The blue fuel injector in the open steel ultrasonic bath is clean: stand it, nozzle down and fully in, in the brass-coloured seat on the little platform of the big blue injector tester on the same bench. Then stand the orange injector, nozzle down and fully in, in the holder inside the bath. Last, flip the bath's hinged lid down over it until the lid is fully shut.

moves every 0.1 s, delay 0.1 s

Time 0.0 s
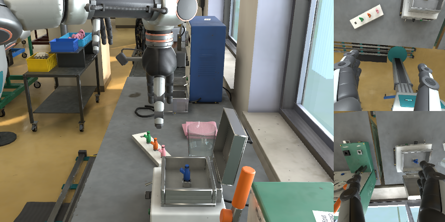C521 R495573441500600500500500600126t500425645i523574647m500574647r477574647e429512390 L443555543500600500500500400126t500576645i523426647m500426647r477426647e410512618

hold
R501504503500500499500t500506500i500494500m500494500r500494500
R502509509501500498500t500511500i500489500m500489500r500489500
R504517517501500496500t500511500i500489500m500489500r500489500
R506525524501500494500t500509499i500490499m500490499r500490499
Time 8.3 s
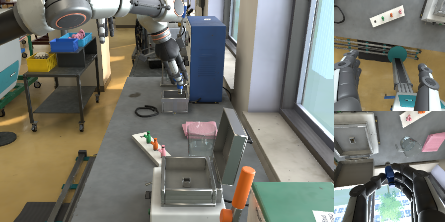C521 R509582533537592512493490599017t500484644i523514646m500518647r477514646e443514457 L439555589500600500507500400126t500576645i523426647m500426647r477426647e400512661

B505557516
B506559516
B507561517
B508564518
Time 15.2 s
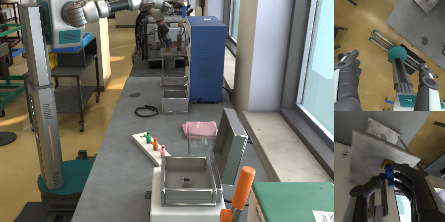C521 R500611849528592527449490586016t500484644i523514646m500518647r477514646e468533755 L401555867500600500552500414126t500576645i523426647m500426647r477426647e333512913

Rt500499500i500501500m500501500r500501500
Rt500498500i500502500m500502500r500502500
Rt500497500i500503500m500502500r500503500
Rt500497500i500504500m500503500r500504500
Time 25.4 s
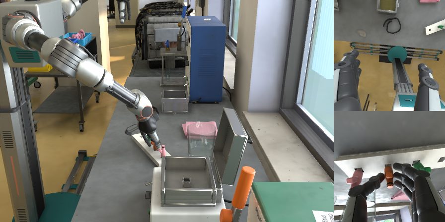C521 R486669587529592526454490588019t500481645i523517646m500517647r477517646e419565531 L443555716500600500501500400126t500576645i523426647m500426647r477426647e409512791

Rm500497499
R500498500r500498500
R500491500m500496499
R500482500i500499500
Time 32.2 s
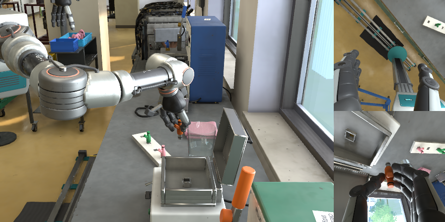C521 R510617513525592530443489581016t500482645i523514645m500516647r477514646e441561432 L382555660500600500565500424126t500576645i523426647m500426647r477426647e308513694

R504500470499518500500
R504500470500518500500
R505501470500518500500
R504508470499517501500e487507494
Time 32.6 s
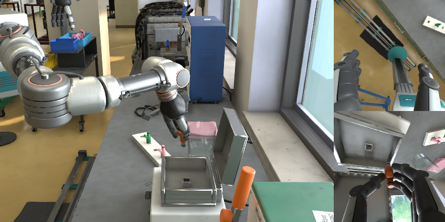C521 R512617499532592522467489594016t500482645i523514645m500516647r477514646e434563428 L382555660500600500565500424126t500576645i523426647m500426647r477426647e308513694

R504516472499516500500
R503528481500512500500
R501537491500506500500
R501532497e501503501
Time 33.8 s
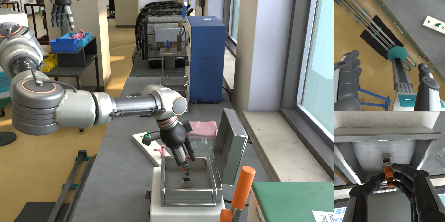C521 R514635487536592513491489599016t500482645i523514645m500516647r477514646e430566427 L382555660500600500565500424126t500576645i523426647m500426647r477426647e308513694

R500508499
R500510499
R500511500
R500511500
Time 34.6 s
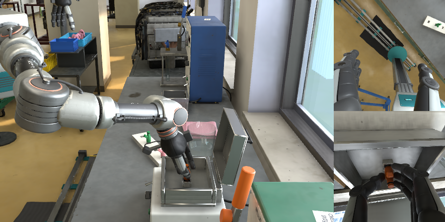C521 R514643487536592513491490599016t500482645i523514645m500516647r477514646e432565428 L382555660500600500565500424126t500576645i523426647m500426647r477426647e308513694

hold
hold
Rt500503499m500494498
Rt500501500m500498500
Rt500499500i500501500m500501500r500501500
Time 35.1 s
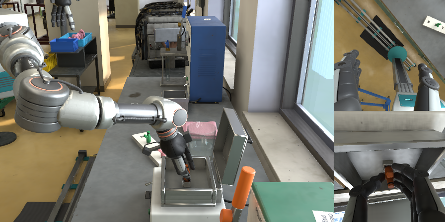C521 R514643487536592513491489599016t500483644i523514645m500517647r477514646e432565428 L382555660500600500565500424126t500576645i523426647m500426647r477426647e308513694

Rt500499500i500502500m500501500r500502500
Rt500498500i500503500m500502500r500503500
Rt500497500i500503500m500502500r500503500
Rt500496500i500504500m500504500r500504500
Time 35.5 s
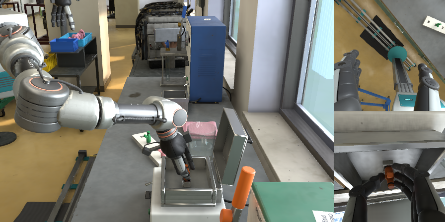C521 R513643487536592513491489599020t500481645i523515645m500518647r477515646e432565428 L382555660500600500565500424126t500576645i523426647m500426647r477426647e308513694

Rr500504501
Rt500497500i500504501r500504501
hold
R500499500t500497500i500504501m500502500r500504500
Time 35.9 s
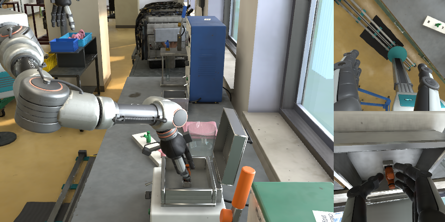C521 R514643487536592513491489599026t500478645i523519645m500522647r477519646e432565428 L382555660500600500565500424126t500576645i523426647m500426647r477426647e308513694

R499492500t500495500i500505500m500504499r500506500e495504498
R497484500i500505500r500505500
R494474499
R493467499m500501500
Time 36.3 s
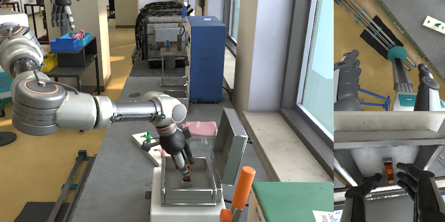C521 R513638487536592513491489599034t500473645i523525646m500525646r477525646e430566427 L382555660500600500565500424126t500576645i523426647m500426647r477426647e308513694

R494472500
R496481500e495502498
R498491500e497502499
Re499502500
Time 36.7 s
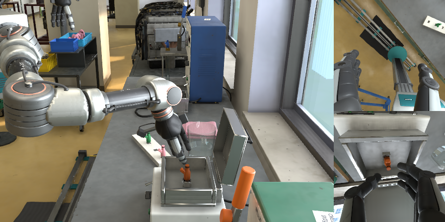C521 R510627486537592513491489599036t500472645i523526646m500526646r477526647e426566425 L382555660500600500565500424126t500576645i523426647m500426647r477426647e308513694

R500500500
R500500500
R501499500
R504494497499501500500
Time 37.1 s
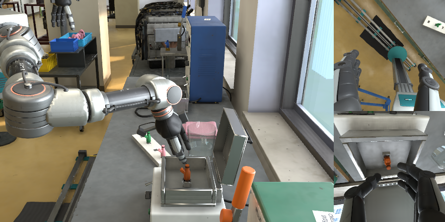C521 R510627486536592513491489599036t500472645i523526646m500526646r477526647e426567425 L382555660500600500565500424126t500576645i523426647m500426647r477426647e308513694

R509487493499501499500
R516478488499501498500
R522470484498502498500
R526465481497503498500e511495504
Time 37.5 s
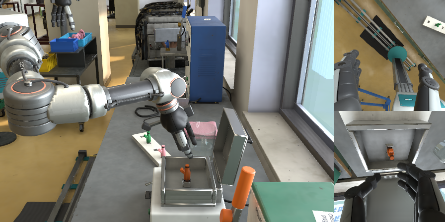C521 R516619482538592511493491599036t500472645i523526646m500526646r477526647e427566425 L382555660500600500565500424126t500576645i523426647m500426647r477426647e308513694

R528463479497503497500e512497505
R529462479497503497500e514495506
R528461479497502497500
R528461479497502496500
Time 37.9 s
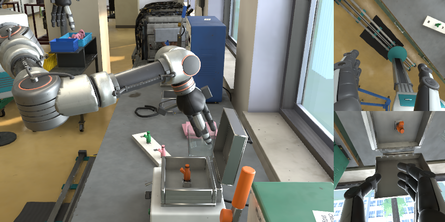C521 R528603473542591506496495600036t500472645i523526646m500526646r477526647e432564427 L382555660500600500565500424126t500576645i523426647m500426647r477426647e308513694

R530463480497503496500
R535469482497503497500
R542477484497502498500
R548491490498502498500
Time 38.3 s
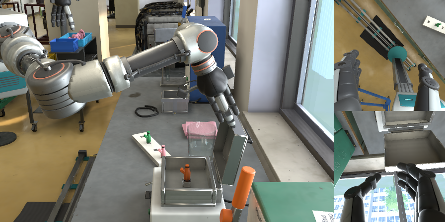C521 R542588464546589502499498600036t500472645i523526646m500526646r477526647e440558431 L382555660500600500565500424126t500576645i523426647m500426647r477426647e308513694

R549505496
R543515498
R533521499
R516527500
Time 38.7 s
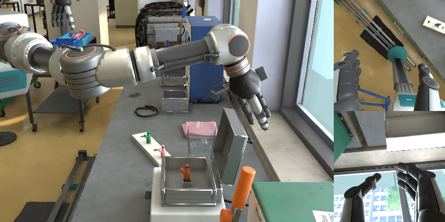C521 R562590462546589501501499600036t500472645i523526646m500526646r477526647e454551442 L382555660500600500565500424126t500576645i523426647m500426647r477426647e308513694

R500528500
R484518499
R473506499
R465497500e473514479
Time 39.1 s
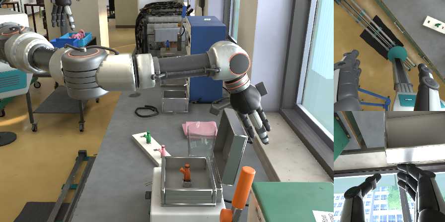C521 R560599462547588500501500600036t500472645i523526646m500526646r477526647e454552442 L382555660500600500565500424126t500576645i523426647m500426647r477426647e308513694

R460494500
R457496500
R454500500
R453505500
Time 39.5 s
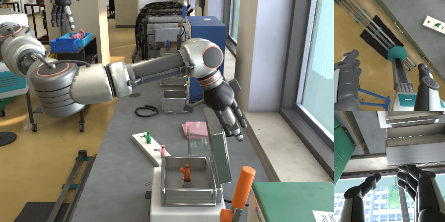C521 R543597462548588500501500600036t500472645i523526646m500526646r477526647e441558432 L382555660500600500565500424126t500576645i523426647m500426647r477426647e308513694

R454510500i500500501e465514484
R455515500e464516486
R458520500e464514488
R461526500e466512491
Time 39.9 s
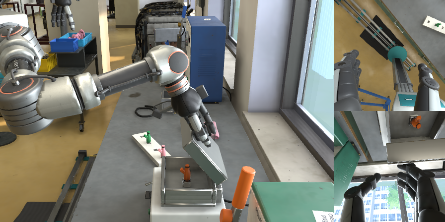C521 R522602462548588499501500600036t500472645i523526647m500526646r477526647e424564424 L382555660500600500565500424126t500576645i523426647m500426647r477426647e308513694

R465530500e468511493
R472531500e473509495
R479529500i500500499e478507496
R485524500e485505498
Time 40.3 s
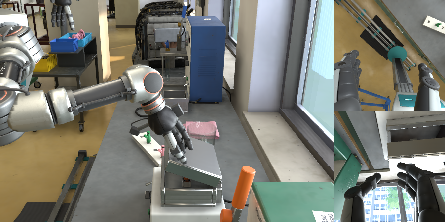C521 R508615462548588500501500600036t500472645i523526647m500526646r477526647e410569421 L382555660500600500565500424126t500576645i523426647m500426647r477426647e308513694

R490519500e490504499
R493516500e494504500
R496514500e496503500
R496513500e496503500
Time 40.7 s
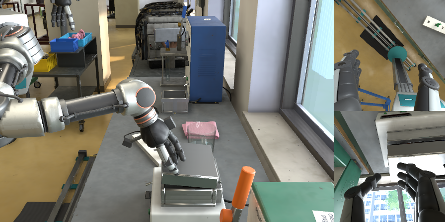C521 R504624462547588500501500600036t500472645i523526646m500526646r477526647e405571420 L382555660500600500565500424126t500576645i523426647m500426647r477426647e308513694

R496511500
R497507500
Ri500501501
hold
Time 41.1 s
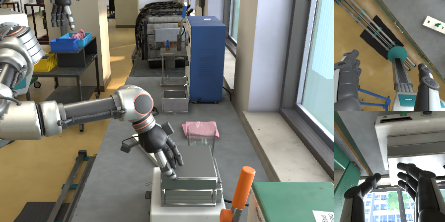C521 R503627462547588500501499600036t500472645i523525646m500526646r477526647e404572420 L382555660500600500565500424126t500576645i523426647m500426647r477426647e308513694

hold
R500496499
R499488499i500502502
R497475500i500501500
R492465500e494495498
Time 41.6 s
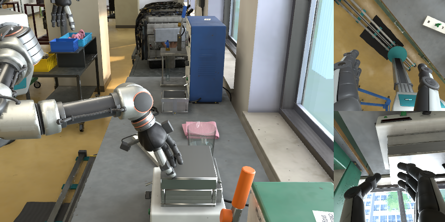C521 R502624462547588500501499600036t500472645i523527647m500526646r477526647e403572420 L382555660500600500565500424126t500576645i523426647m500426647r477426647e308513694

R484461500i500499499e490498499
R478461501
R476465500
R478470500
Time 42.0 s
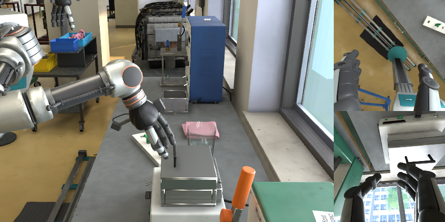C521 R496608462547588500501500600036t500472645i523526646m500526646r477526647e398570419 L382555660500600500565500424126t500576645i523426647m500426647r477426647e308513694

R483478500e489499499
R489486500
R495494500
R499499500
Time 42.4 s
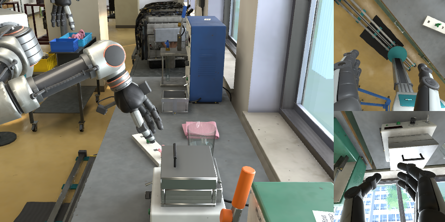C521 R488598462547588500501500600036t500472645i523526646m500526646r477526647e393568418 L382555660500600500565500424126t500576645i523426647m500426647r477426647e308513694

hold
hold
hold
hold
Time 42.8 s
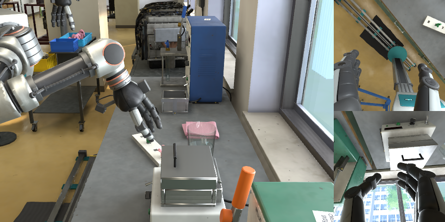C521 R488597462547588500501500600036t500472645i523526646m500526646r477526647e393568418 L382555660500600500565500424126t500576645i523426647m500426647r477426647e308513694

hold
hold
hold
hold
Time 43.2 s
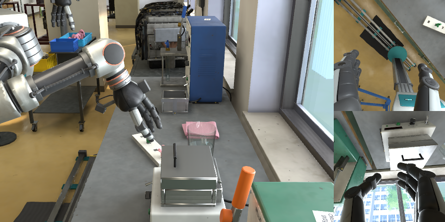C521 R488597462547588500501500600036t500472645i523526646m500526646r477526647e393568418 L382555660500600500565500424126t500576645i523426647m500426647r477426647e308513694

hold
hold
hold
hold
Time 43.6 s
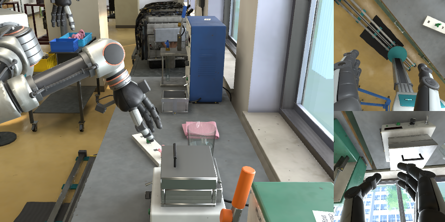C521 R488597462547588500501500600036t500472645i523526646m500526646r477526647e393568418 L382555660500600500565500424126t500576645i523426647m500426647r477426647e308513694

done
